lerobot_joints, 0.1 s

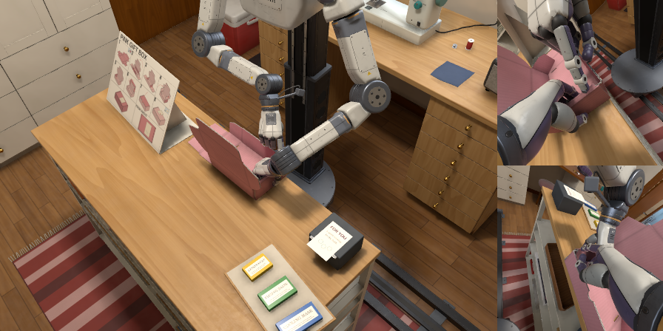R joints 23 1 -86 92 -7 -63 52, 303 198 914, 4 6 -100, 74 67 7, 0, tips 33 78 94, 30 120 117, 5 40 64, -10 38 59, -22 38 55. L joints 7 36 -25 84 71 -74 -89, 396 255 860, 1 7 -100, 12 99 7, 20, tips 16 -35 123, 21 -70 126, 4 -70 125, -12 -68 120, -28 -66 109. Torso joints 921. Base. Camera 1082 917 2092, -43 -48 -77, -69 72 -7
{"right_j1.pos": 23.1, "right_j2.pos": 1.3, "right_j3.pos": -86.4, "right_j4.pos": 91.7, "right_j5.pos": -7.1, "right_j6.pos": -63.1, "right_j7.pos": 51.9, "right_grip.pos": 0, "right_thumb_x.pos": 33.2, "right_thumb_y.pos": 78.5, "right_thumb_z.pos": 94.4, "right_index_x.pos": 30.0, "right_index_y.pos": 120.0, "right_index_z.pos": 116.9, "right_middle_x.pos": 5.4, "right_middle_y.pos": 40.3, "right_middle_z.pos": 64.0, "right_ring_x.pos": -9.8, "right_ring_y.pos": 37.5, "right_ring_z.pos": 58.6, "right_little_x.pos": -21.8, "right_little_y.pos": 37.5, "right_little_z.pos": 54.8, "left_j1.pos": 7.4, "left_j2.pos": 36.3, "left_j3.pos": -25.2, "left_j4.pos": 83.7, "left_j5.pos": 70.9, "left_j6.pos": -74.2, "left_j7.pos": -89.1, "left_grip.pos": 21, "left_thumb_x.pos": 16.1, "left_thumb_y.pos": -35.3, "left_thumb_z.pos": 122.8, "left_index_x.pos": 20.9, "left_index_y.pos": -70.5, "left_index_z.pos": 125.8, "left_middle_x.pos": 3.9, "left_middle_y.pos": -69.7, "left_middle_z.pos": 124.6, "left_ring_x.pos": -12.0, "left_ring_y.pos": -67.7, "left_ring_z.pos": 120.4, "left_little_x.pos": -27.5, "left_little_y.pos": -66.0, "left_little_z.pos": 109.3, "t1.pos": 921.4, "forward.pos": 0.0, "left.pos": 0.0, "turn_left.pos": 0.0}

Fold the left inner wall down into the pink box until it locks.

{"right_j1.pos": 23.4, "right_j2.pos": 0.4, "right_j3.pos": -86.3, "right_j4.pos": 88.7, "right_j5.pos": -4.3, "right_j6.pos": -64.4, "right_j7.pos": 50.6, "right_grip.pos": 0, "right_thumb_x.pos": 33.2, "right_thumb_y.pos": 78.4, "right_thumb_z.pos": 94.4, "right_index_x.pos": 26.0, "right_index_y.pos": 98.0, "right_index_z.pos": 124.9, "right_middle_x.pos": 5.4, "right_middle_y.pos": 39.8, "right_middle_z.pos": 63.6, "right_ring_x.pos": -9.9, "right_ring_y.pos": 37.4, "right_ring_z.pos": 59.1, "right_little_x.pos": -21.6, "right_little_y.pos": 37.6, "right_little_z.pos": 54.9, "left_j1.pos": 7.6, "left_j2.pos": 36.2, "left_j3.pos": -25.3, "left_j4.pos": 83.4, "left_j5.pos": 71.0, "left_j6.pos": -74.4, "left_j7.pos": -89.2, "left_grip.pos": 5, "left_thumb_x.pos": 15.1, "left_thumb_y.pos": -50.3, "left_thumb_z.pos": 117.8, "left_index_x.pos": 20.9, "left_index_y.pos": -60.5, "left_index_z.pos": 123.8, "left_middle_x.pos": 3.9, "left_middle_y.pos": -63.7, "left_middle_z.pos": 122.6, "left_ring_x.pos": -12.0, "left_ring_y.pos": -66.5, "left_ring_z.pos": 120.2, "left_little_x.pos": -27.5, "left_little_y.pos": -66.1, "left_little_z.pos": 109.3, "t1.pos": 920.5, "forward.pos": 0.0, "left.pos": 0.1, "turn_left.pos": 0.0}
